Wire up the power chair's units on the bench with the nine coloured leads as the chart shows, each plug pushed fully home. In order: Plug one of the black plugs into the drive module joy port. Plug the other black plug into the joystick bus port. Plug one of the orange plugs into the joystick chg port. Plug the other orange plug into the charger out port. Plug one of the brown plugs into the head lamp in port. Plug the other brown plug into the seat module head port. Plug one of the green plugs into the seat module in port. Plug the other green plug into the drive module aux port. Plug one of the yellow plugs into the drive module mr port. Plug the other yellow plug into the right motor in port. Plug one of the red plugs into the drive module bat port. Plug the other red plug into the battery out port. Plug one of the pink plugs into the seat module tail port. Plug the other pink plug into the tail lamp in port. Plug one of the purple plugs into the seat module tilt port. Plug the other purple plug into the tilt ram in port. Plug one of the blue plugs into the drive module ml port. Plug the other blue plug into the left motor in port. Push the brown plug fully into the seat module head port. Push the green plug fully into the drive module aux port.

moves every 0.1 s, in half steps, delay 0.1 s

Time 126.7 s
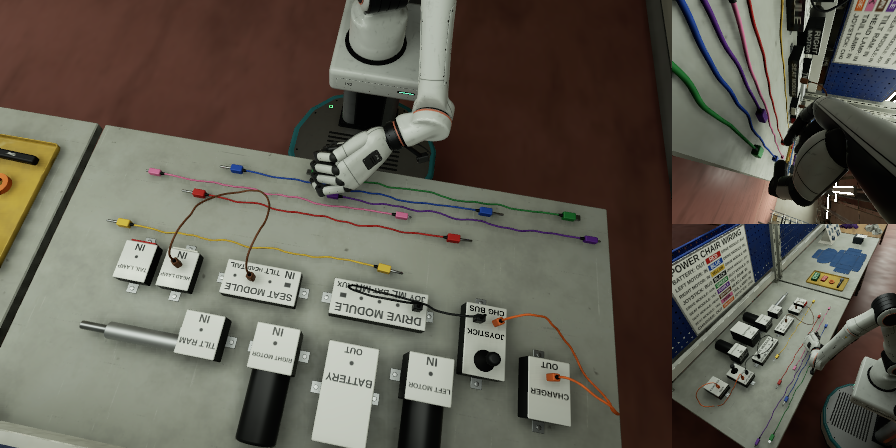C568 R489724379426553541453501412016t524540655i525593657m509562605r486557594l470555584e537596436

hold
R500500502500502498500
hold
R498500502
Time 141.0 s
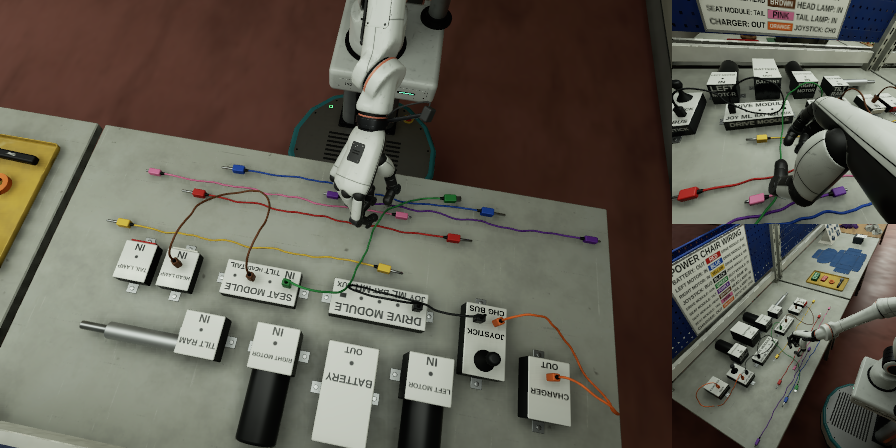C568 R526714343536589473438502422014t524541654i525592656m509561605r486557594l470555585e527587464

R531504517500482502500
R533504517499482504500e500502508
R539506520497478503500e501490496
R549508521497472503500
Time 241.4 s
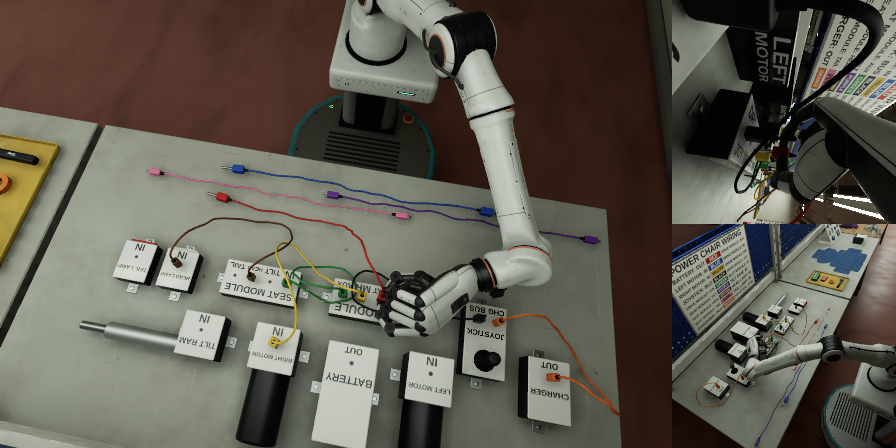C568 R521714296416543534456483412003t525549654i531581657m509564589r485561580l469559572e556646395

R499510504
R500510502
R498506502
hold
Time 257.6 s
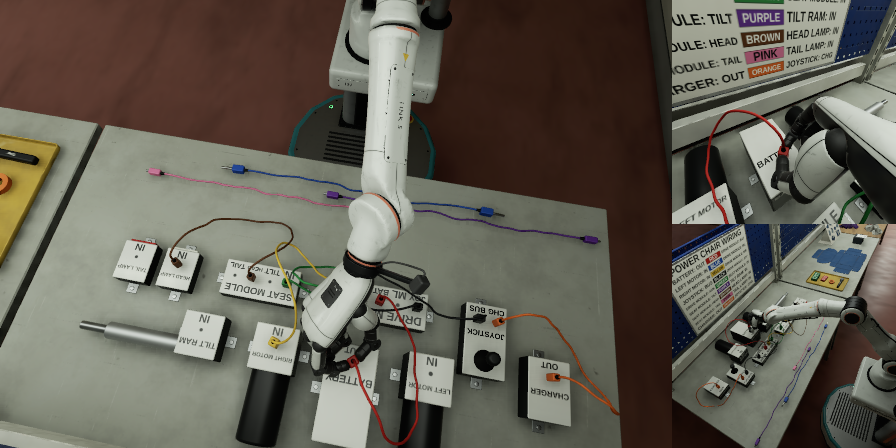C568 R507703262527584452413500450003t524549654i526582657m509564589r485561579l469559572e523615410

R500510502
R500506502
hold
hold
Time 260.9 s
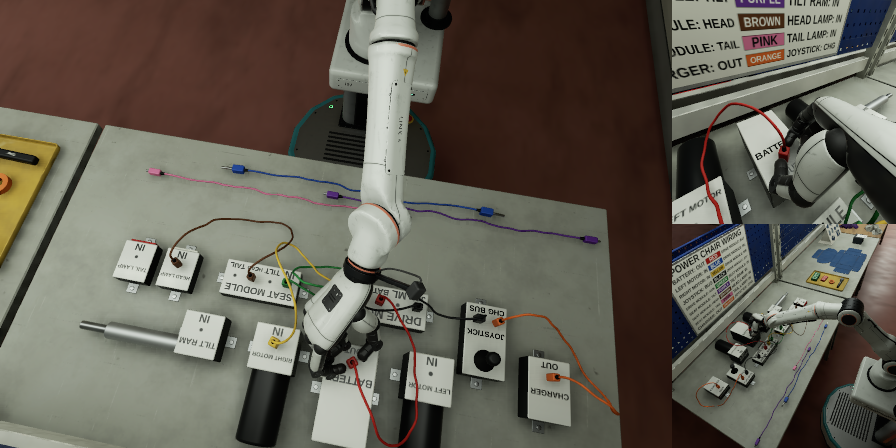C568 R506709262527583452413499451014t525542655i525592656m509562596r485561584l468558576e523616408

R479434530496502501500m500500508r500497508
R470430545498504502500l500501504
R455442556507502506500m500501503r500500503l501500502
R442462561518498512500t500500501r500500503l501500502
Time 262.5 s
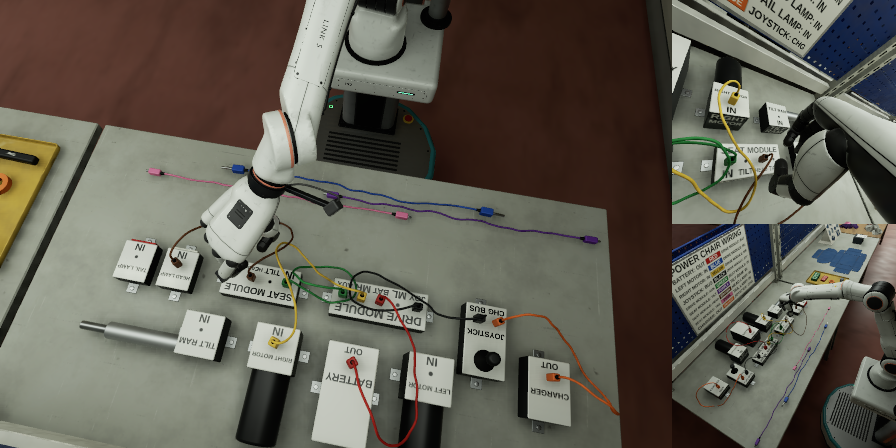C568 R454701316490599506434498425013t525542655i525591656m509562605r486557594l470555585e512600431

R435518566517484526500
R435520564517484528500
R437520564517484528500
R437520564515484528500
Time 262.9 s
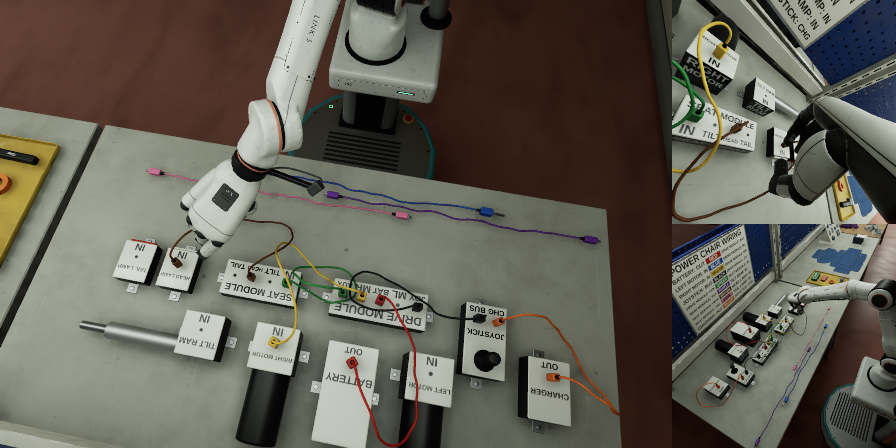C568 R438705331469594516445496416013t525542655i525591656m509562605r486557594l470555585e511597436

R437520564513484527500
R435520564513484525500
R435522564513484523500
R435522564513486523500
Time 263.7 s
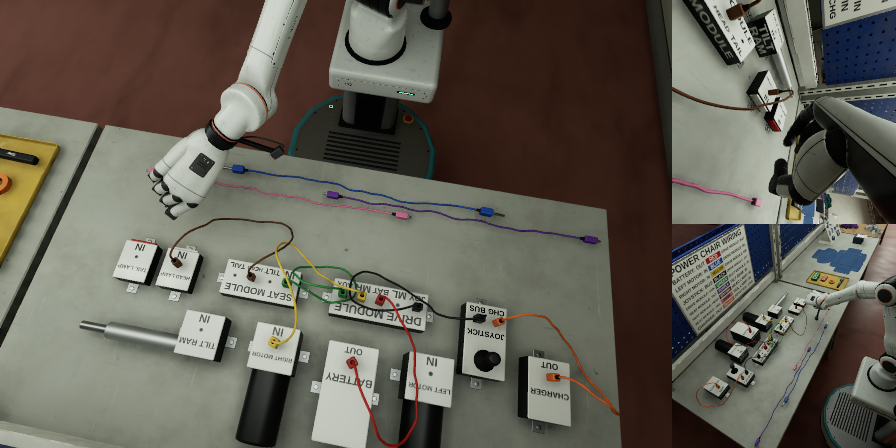C568 R408714359437574523465499406013t525542655i525591656m509562605r486557594l470555585e504597441

R435526564512492521500
R436524562510490521500
R440526563510488522500
R445526556508486522500
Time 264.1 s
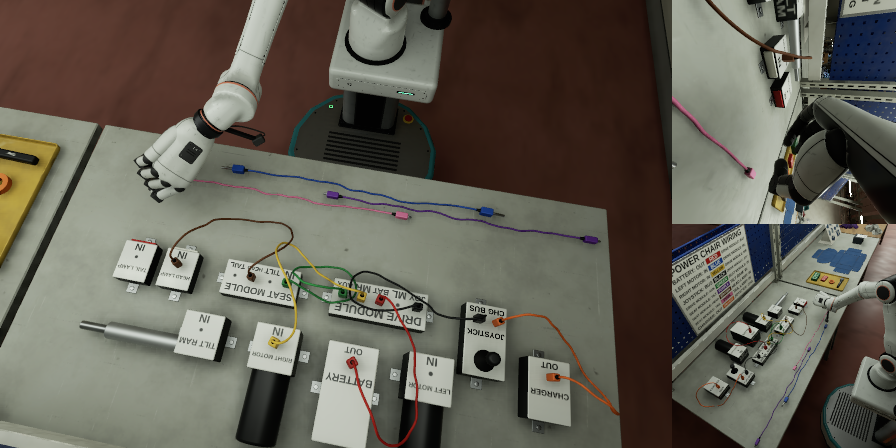C568 R393720373424561523473502404013t525542655i525591656m509562605r486557594l470555585e497599442

R461524541505486515500
R475522530504488511500
R488512516501492506500
hold
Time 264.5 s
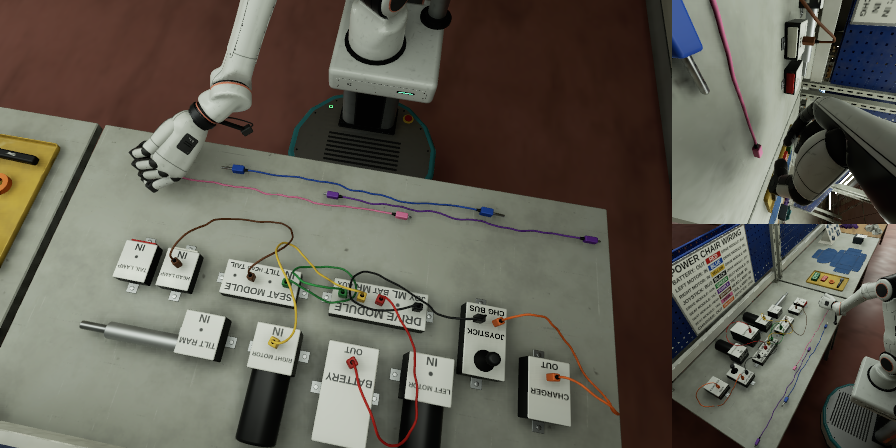C568 R386724379418554517481502402013t525542655i525591656m509562605r486557594l470555585e491601442

hold
hold
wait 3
R502496500
hold
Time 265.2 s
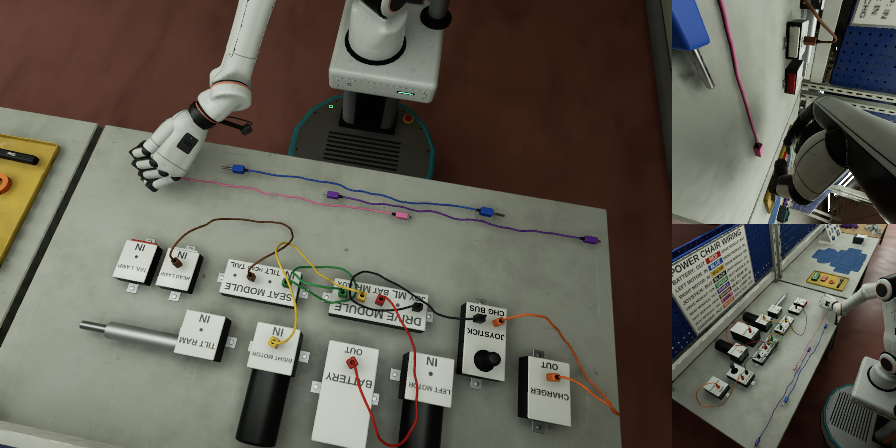C568 R386724379418554517481502402013t525542655i525591656m509562605r486557594l470555585e491601442

hold
hold
R500512502t500501500i500499500
R495528503t500504498i500496498m500500498r500500498l500501498
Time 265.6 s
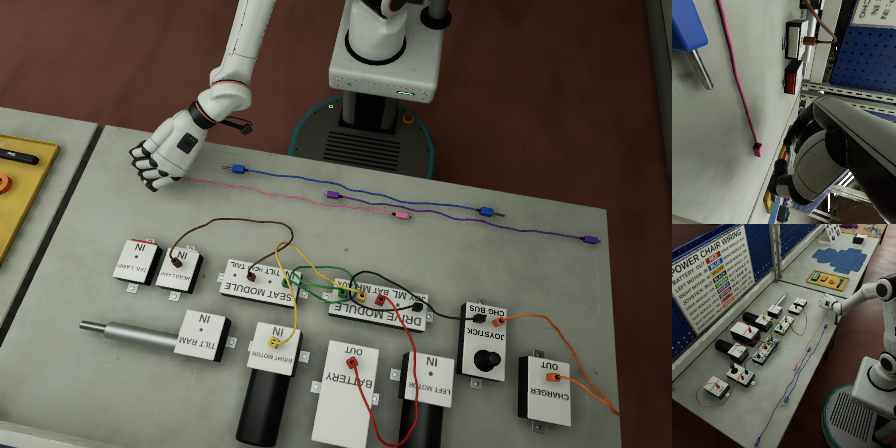C568 R386725379418554517481502402013t525543655i525591656m509562605r486557594l470555585e490602442

R493540505t500501499i500499499m500500501r500500499l500501500
R495544503t500504498i501496498m500500498r500500498l500500498
R500538502498498500500t500507498i501493498m500500495r500500496l501500496
R502528502t500508497i501492497m500500495l501501496
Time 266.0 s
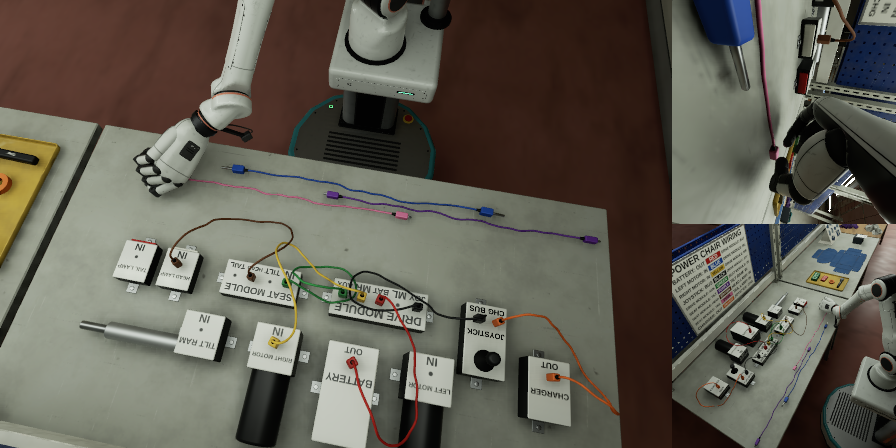C568 R385734380418554517481502402005t525547653i525587654m509562602r486557591l470556582e485607438

R502512502t499496502i499503502m500500503r500500503l500500502
Rm500500503r500500503l500500503
Rt500493503i499506503m500500503r500500503
Rt501498501i500501501m500501502r500500501l501500501
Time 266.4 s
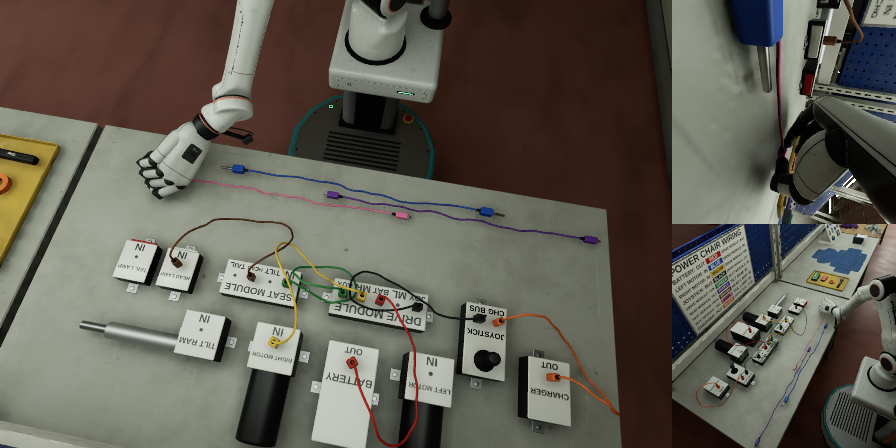C568 R385736380418554516482502402010t524544655i525590656m509561603r486557593l469556584e484608437

Rt500505500i500497500
Rt500508500i500495500
Rt500506500i501495500
Ri501495500
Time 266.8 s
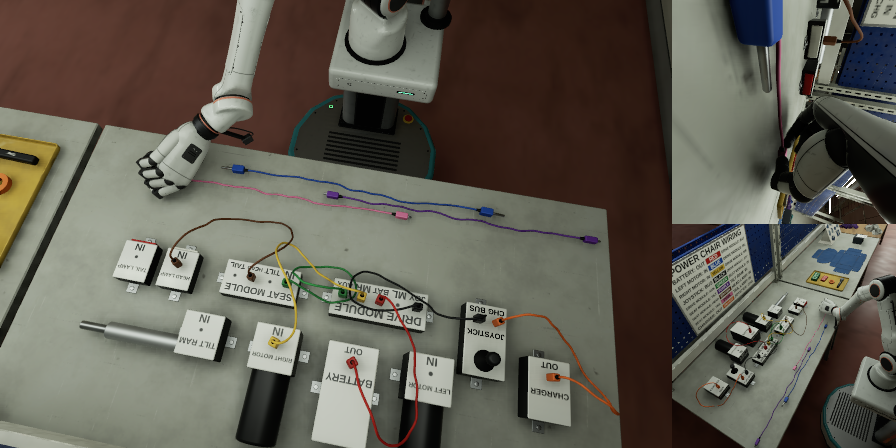C568 R385736380418554516482502402003t524550655i525586657m509562605r486557594l470556584e484608437

Rt500501500i501495500
Rt500497499i500499499
Rt501504497i501495497m500500498r500500498l500500499
Rt502511494i502489494m500499495r500500496l500500496
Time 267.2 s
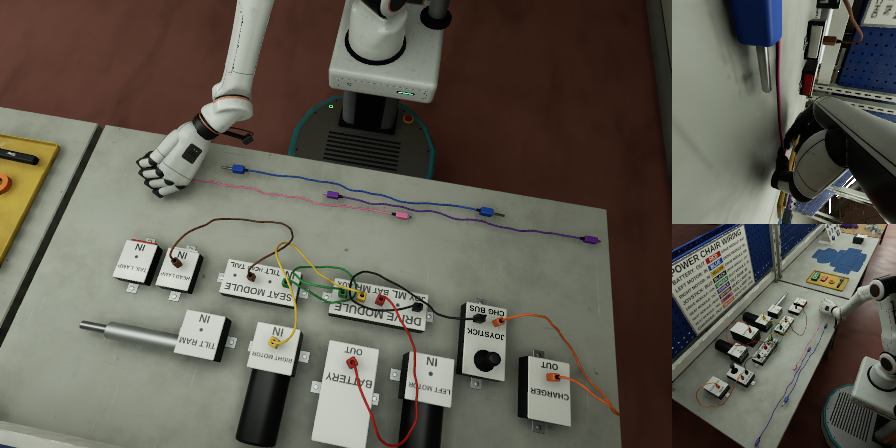C568 R385736380418554516482502402002t524549654i526583656m509562605r486557593l470556584e484608438

Rt502516492i503486492r500500496l501500496
Ri502487493m500500495r500500496l501501496
Rt502516494i502485493m500500495r500500496l501501496
Rr500501496
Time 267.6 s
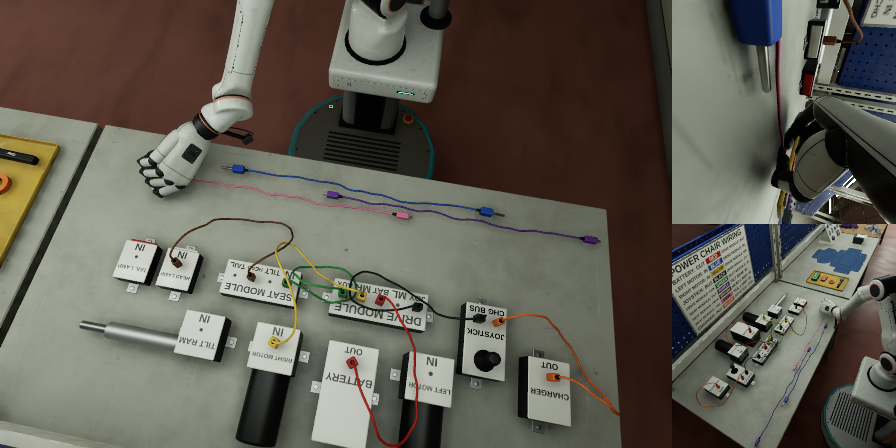C568 R385736380418554516482502402000t525551653i526582656m509562598r486557588l470557579e484608437

Rt502515493m500500496r500501496l500501497
R502496502i503485492m500500496r500501496l500501497
R502482500498500502500
R502464498497500503500m500501496r499501497l500501497
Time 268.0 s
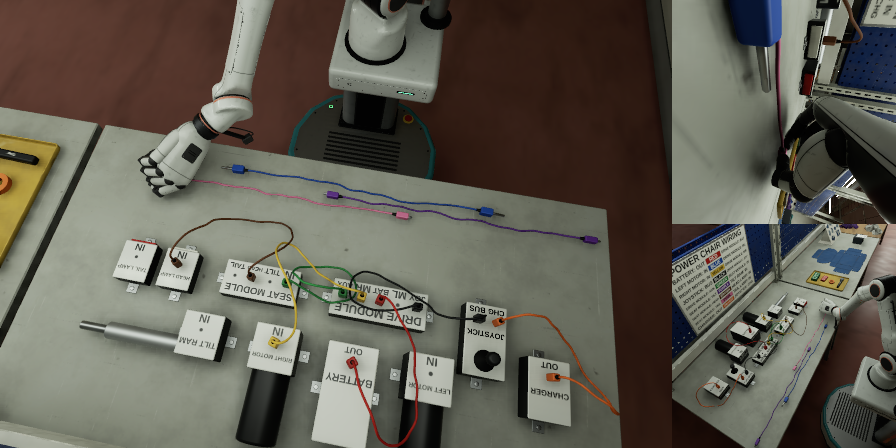C568 R385734380417554516482501402000t524551654i526582656m509562593r486558583l470558575e484607438

R507446495495498505500
R510434492495498505500r500502498l500501498
R515430489497498497500m500501498r500502498
R516430483497498485500
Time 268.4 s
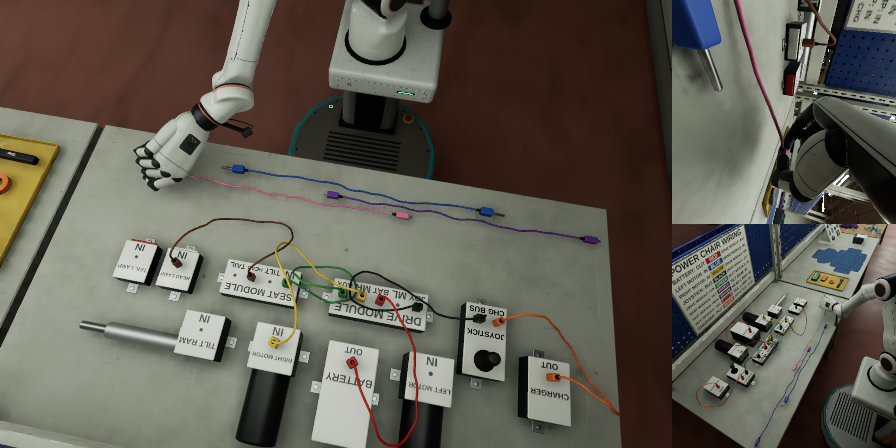C568 R387721377416553513483497401000t524551654i526582656m509563590r486560580l469559573e492601443

R517432479499500475500
R520436476500500469500
R525438469499498465500
R530444465497498465500
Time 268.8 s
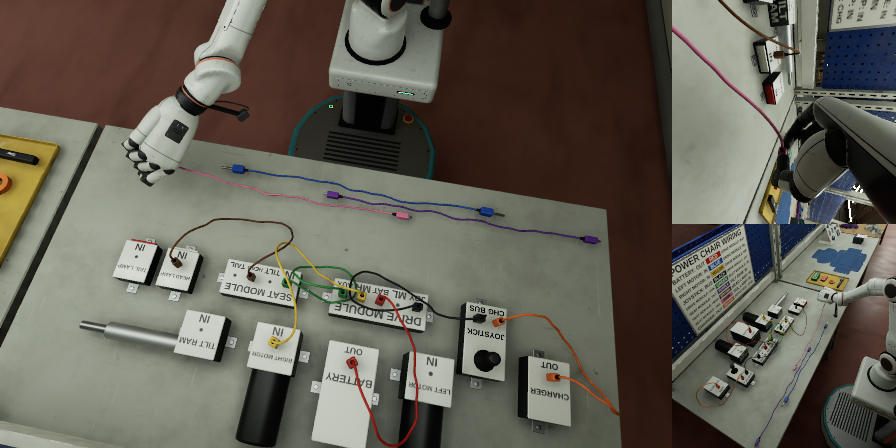C568 R392709371430570512484500401000t524551654i526582656m509564589r486560580l469559572e500595450

R533450462497498465500
R534456456496498462500
R537460451496498462500
R539466449493498464500
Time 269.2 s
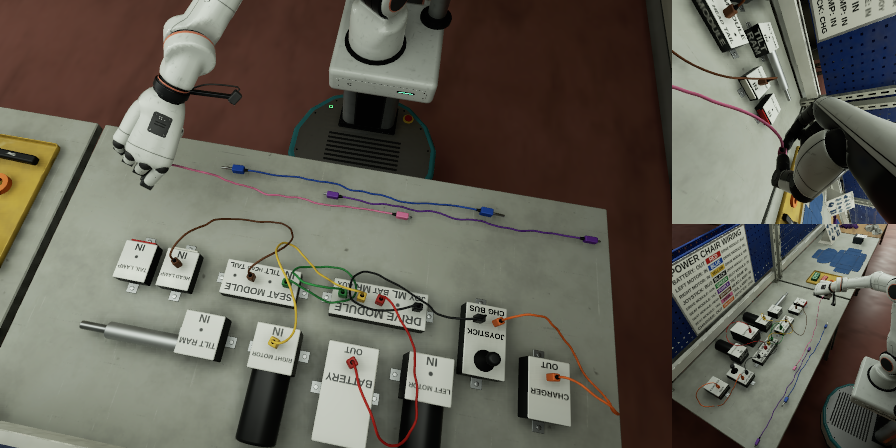C568 R400700362451587509486502401000t524551654i526582656m509564589r486560580l469559572e502594451

R541474451493498464500
R539480449493500464500
R540484447493500464500
R540490447493500464500
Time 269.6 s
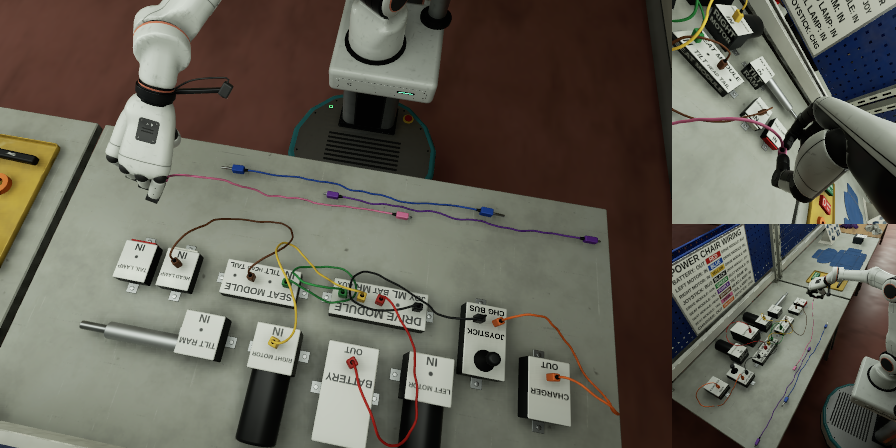C568 R411695350476597505487501401000t524551654i526582656m509564589r486560580l469559572e498597447

R539492449495502466500
R542494448495502464500
R542496448493502464500
R539498449493502466500
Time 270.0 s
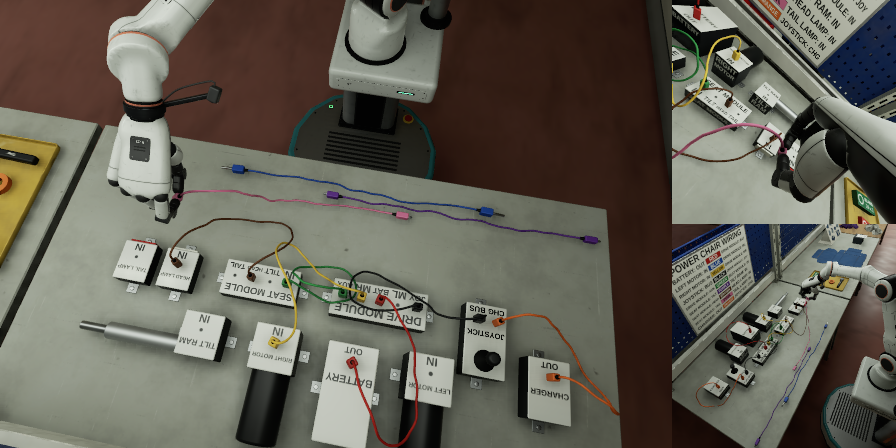C568 R421694337502600501486502401000t524551654i526582656m509564589r486560580l469559572e492602440

R539500449493502466500
R542500448493502466500
R542502448491500465500
R541502449490496469500
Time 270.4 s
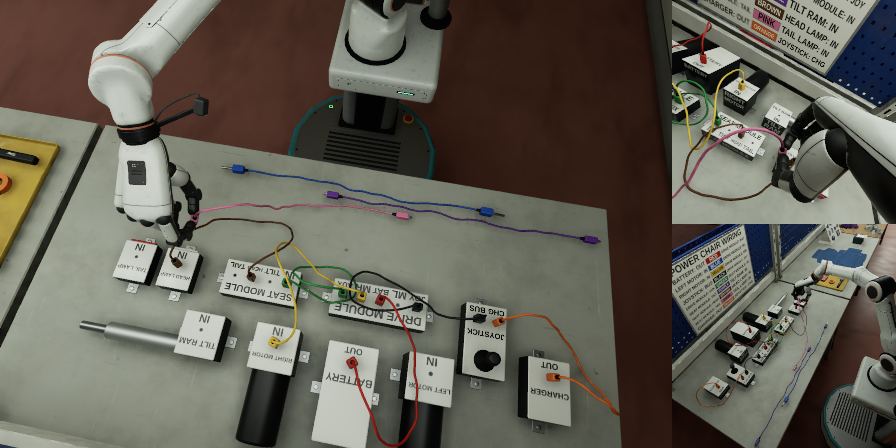C568 R431694325527596497486501401000t524551654i526582656m509564589r486560580l469559572e486609432

R542504448489492473500
R543510450489490475500
R536526456490490478500
R528544465492492480500
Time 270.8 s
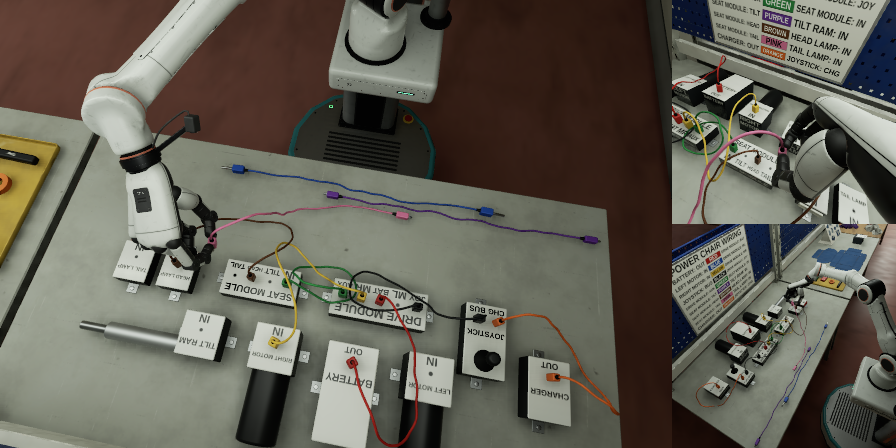C568 R441696314544590493493496400000t524551654i526582656m509564589r486560580l469559572e481619425

R517558479497496485500
R508566491502498490500
R502566498506500493500
R500562500505502495500
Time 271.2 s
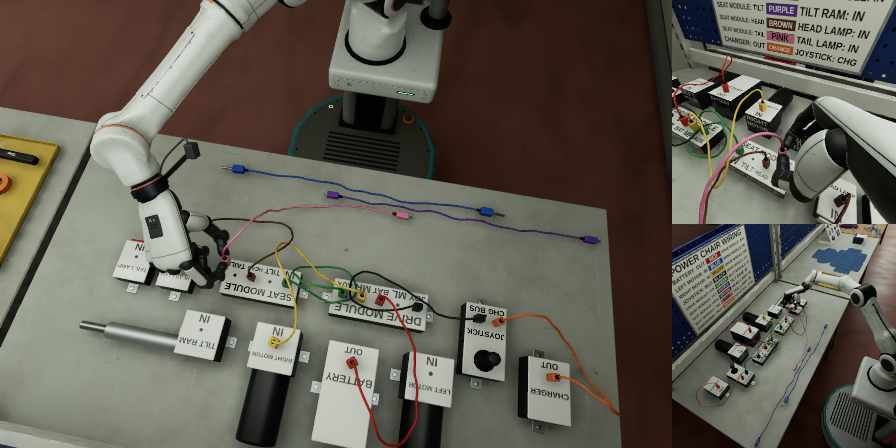C568 R444710311552585496496498400000t524551654i526582656m509564589r486560580l469559572e476629419

R500548500503502497500
R502532502500500498500
R502516502
hold
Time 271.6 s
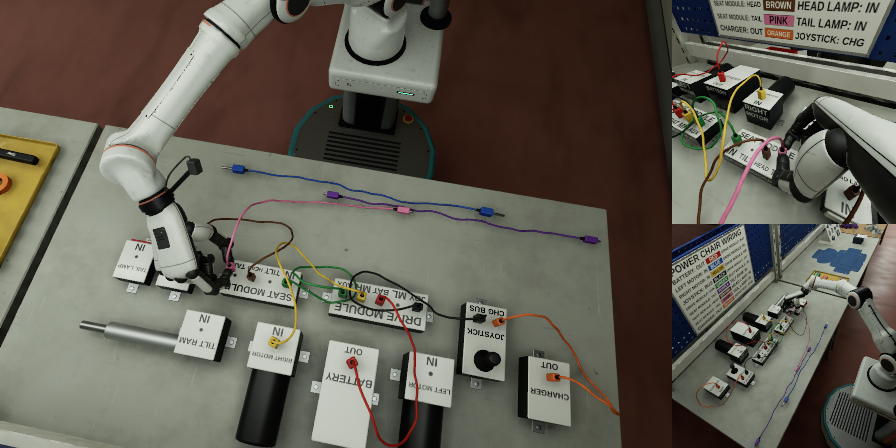C568 R444718311554584497496499400000t524551654i526582656m509564589r486560580l469559572e474633417

hold
hold
hold
R498508498500502498500
R497518493498502498500
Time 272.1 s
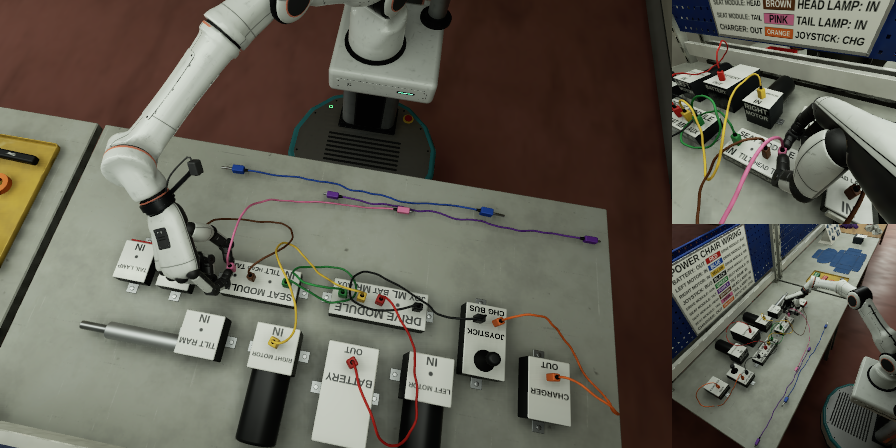C568 R444718311554584497495499400000t524551654i526582656m509564589r486560580l469559572e474634417

R499522496
R500514500
R502510502
R502510502
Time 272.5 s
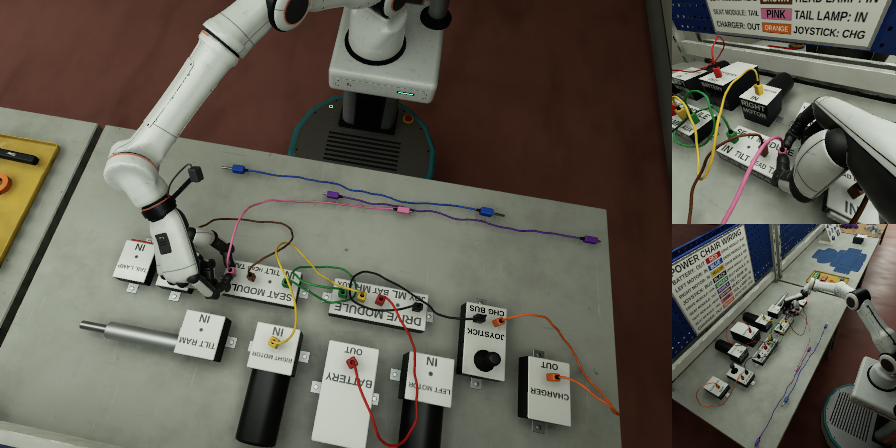C568 R443723310555584496495499400000t524551654i526582656m509564589r486560580l469559572e473636416

R502508500
R502506502
R502506502
hold
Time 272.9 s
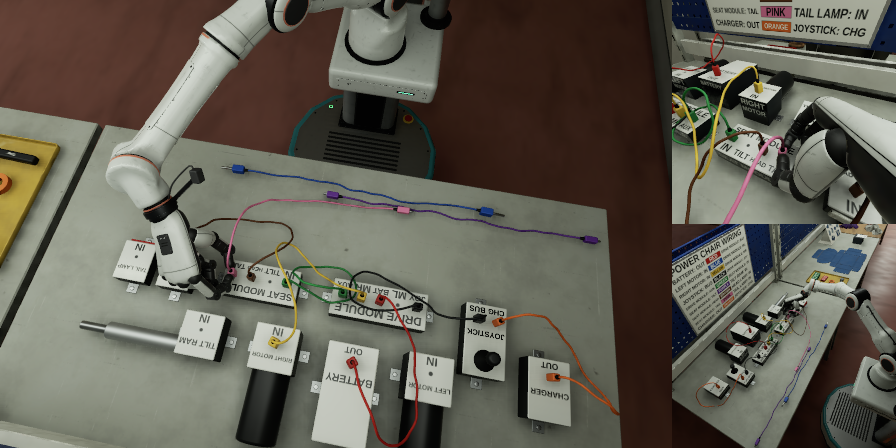C568 R443724310555584496495499400000t525551654i526582656m509564589r486560580l469559572e473637416

hold
hold
R503506503
R503510503
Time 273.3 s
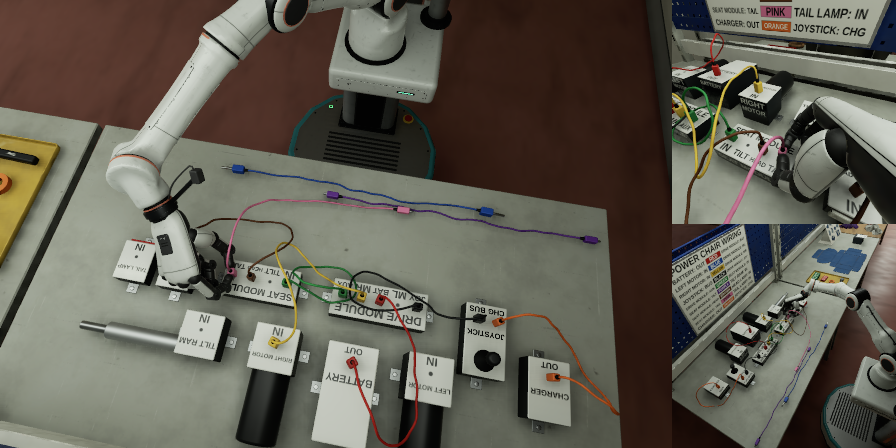C568 R443724310555584496495499400000t525551654i526582656m509564589r486560580l469559572e473637416

R503516503
R505518503
R505520503t503515494i503485492r499501499
R505524503
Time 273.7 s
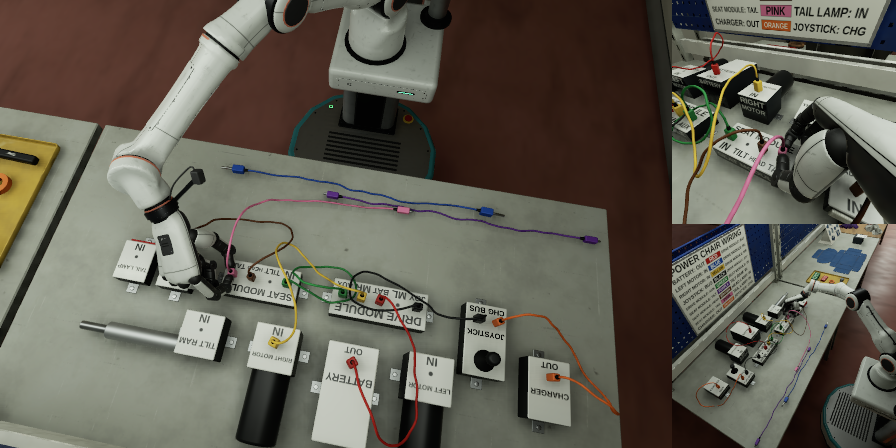C568 R443725310554584495494498400001t526551653i527581656m509564589r486560580l469559572e473638416

R505526503
R507520504
hold
hold
R503508503t500508497i500492496
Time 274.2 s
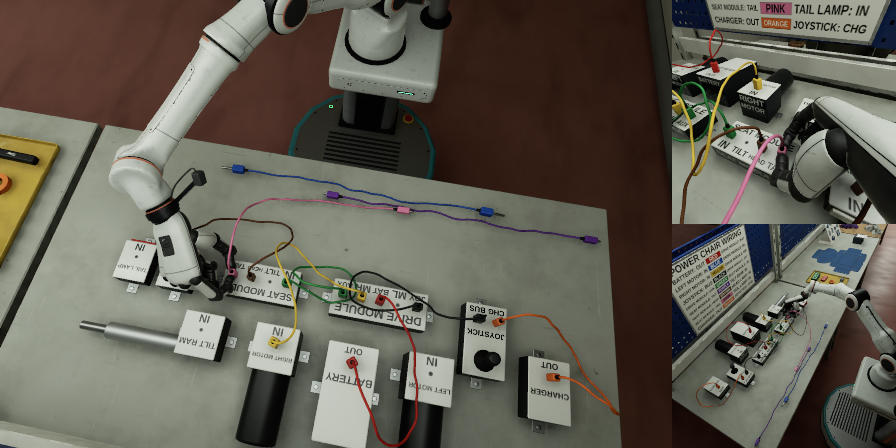C568 R443726310554584495494498400000t526551653i529581655m509564589r485560579l469559572e472638416

R502498502t500501500i500499500
R502496502t500499500i500501500
Rt500498500i500502500
Rt500498500i500502500
Rt500497500i500502500
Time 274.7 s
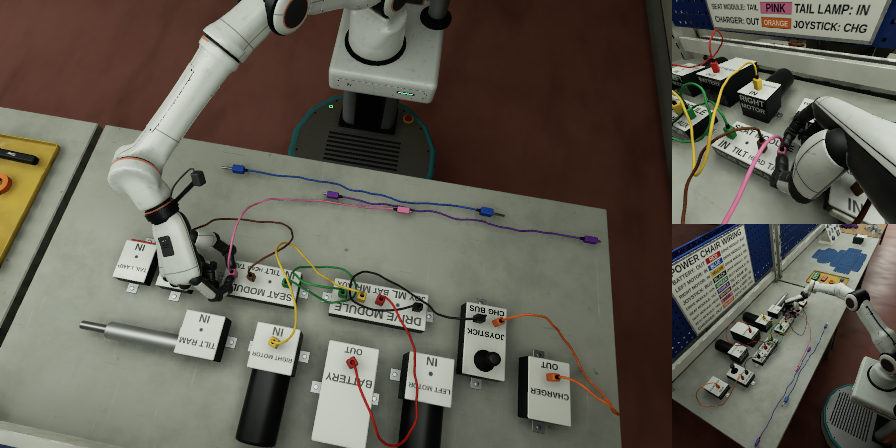C568 R443726310555584496495499400004t526548654i528584656m509564589r485560579l469559572e472638416

Rt500495500i499506500m500499506r500500504l501498504
R500494502t499496500i498506500m500499508r500498505
R491474502t499497501i497504501m499501510r500497510l501498508
R483450503t499499501m499500509l501498506
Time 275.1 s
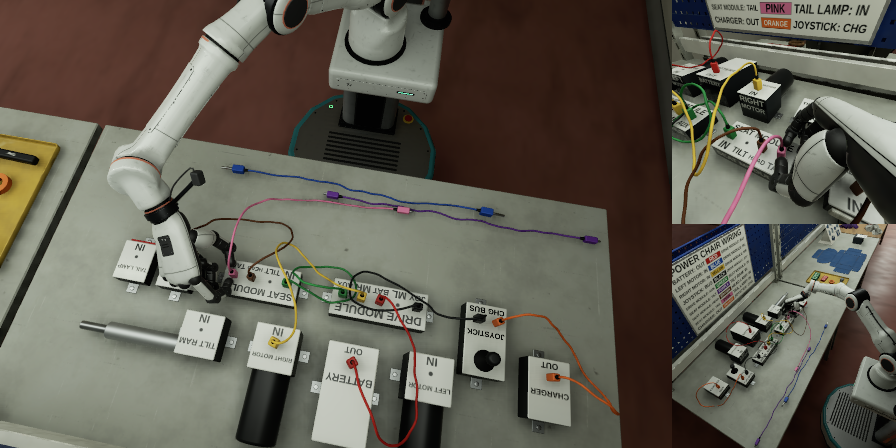C568 R442724310555584496495499400011t525544654i526590656m509563597r486558585l469557577e472638416

R472422504m500499507r500500505l500500505
R472408506t499500500m500499505r500500503l500500502
R492406517r500500503l501500503
R523418525502498502500m500500502l501500502
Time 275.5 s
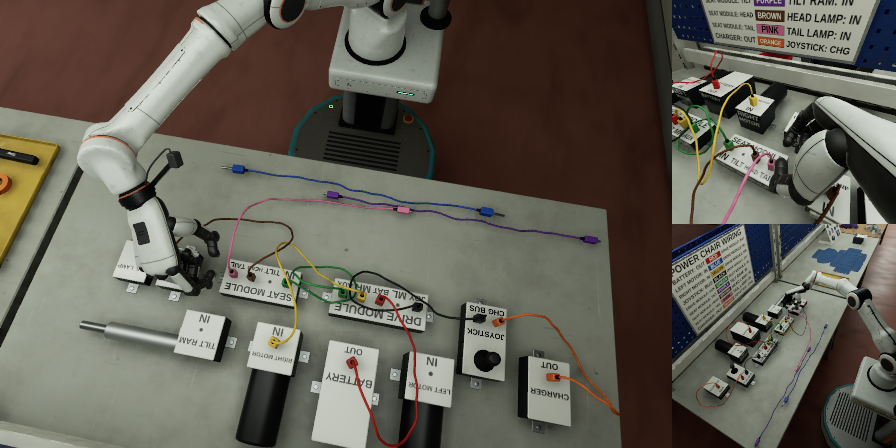C568 R437706311555584496494498400011t524543654i525590657m509562604r486558592l469556583e472633419

R556450534r500500502l501500502
R580480537502498502500
R591496542502498502500
R595496545501496504500
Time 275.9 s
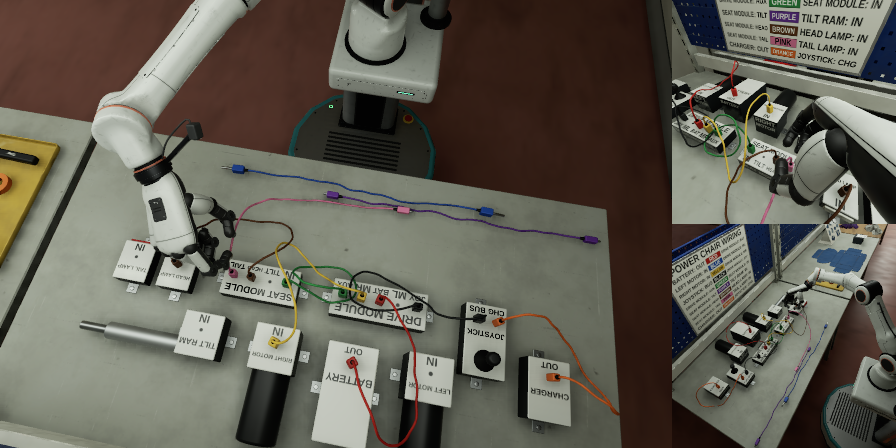C568 R452699319552585496495499400011t524543654i525590657m509562605r486558594l470556584e484615427

R599498545501496504500
R599498544
R601500544502496502500
R597502545503496505500
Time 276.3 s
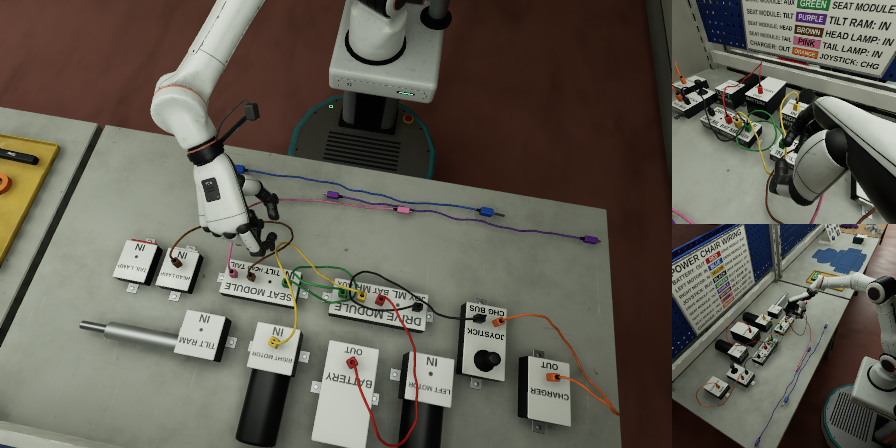C568 R474699329550587497496499400011t524543654i525590657m509562605r486558594l470556584e498601437

R597504545503496505500
R599506544501496504500
R597510543
R597514545502496502500
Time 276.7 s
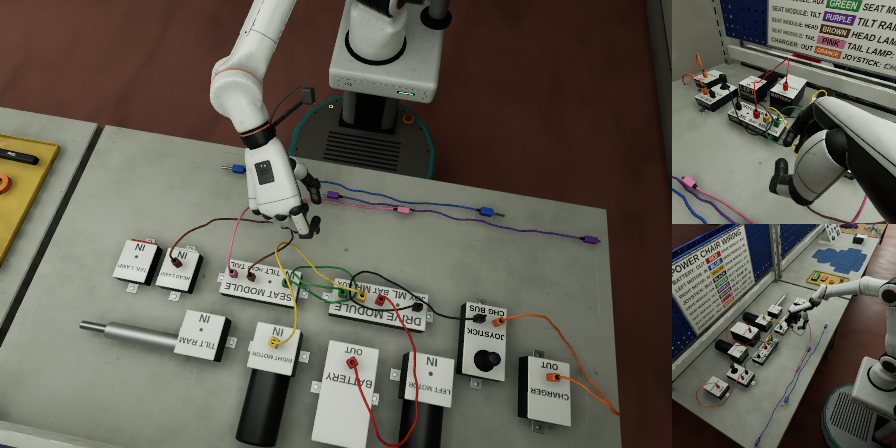C568 R496701338546589498498499400011t524543654i525590657m509562605r486558594l470556584e510593447

R593520544502496502500
R593528542502498502500
R587538541
R585548541500498500500
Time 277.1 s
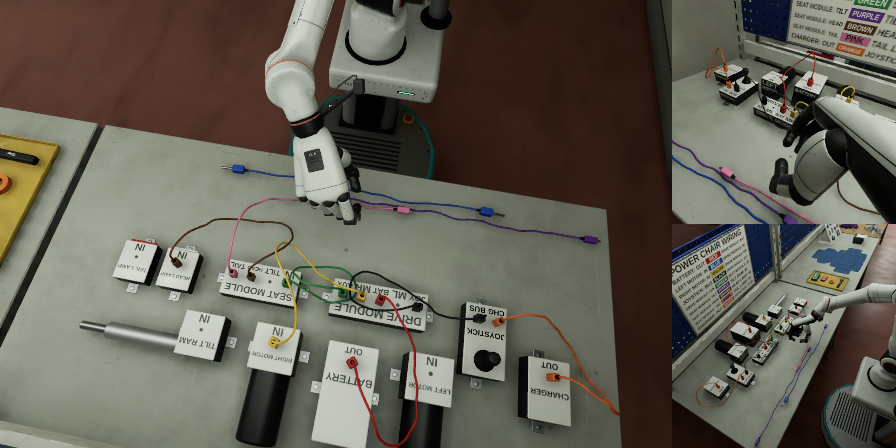C568 R516708348544590500499500400011t524543654i525590657m509562605r486558594l470556584e519589455

R575556534500498502500
R564562528
R544558522
R524548513
